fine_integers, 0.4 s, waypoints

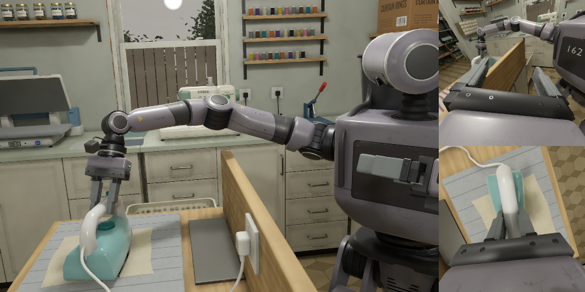R 570 -555 141, 43 16 -89, 54 -83 12, 29. L 435 37 296, -32 -94 -7, -87 32 -37, 94. Camera 1050 187 490, -76 -60 -24, -61 79 -4
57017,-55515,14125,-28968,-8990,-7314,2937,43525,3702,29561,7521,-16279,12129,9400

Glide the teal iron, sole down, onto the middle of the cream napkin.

58340,-57124,14124,-29072,-8857,-7315,1933,43507,3712,29610,7510,-16277,12125,9400
